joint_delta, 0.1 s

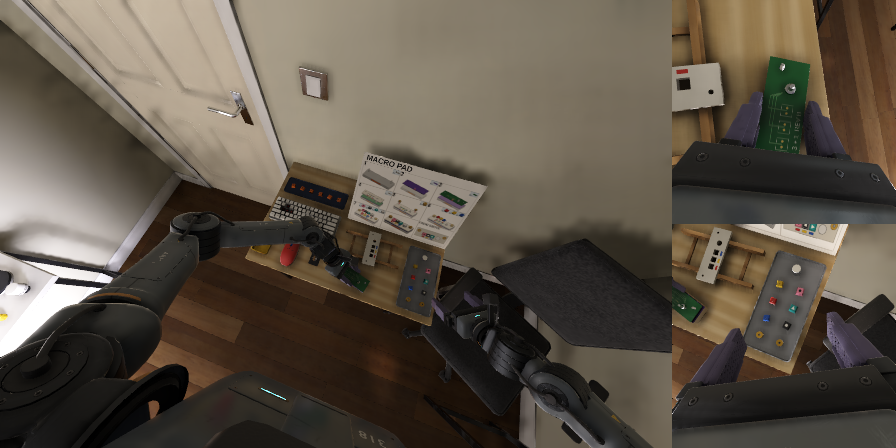R joints 0 82 -48 126 -12 -25 -113, 361 -299 187, 51 30 -81, 51 -86 0, 94. L joints 43 28 -89 79 -41 1 -159, 350 3 39, -16 -60 -78, -97 25 1, 49. Torso joints 634. Base. Camera 213 19 902, 34 12 -93, 34 -94 0

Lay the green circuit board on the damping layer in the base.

L500500500499501500500511
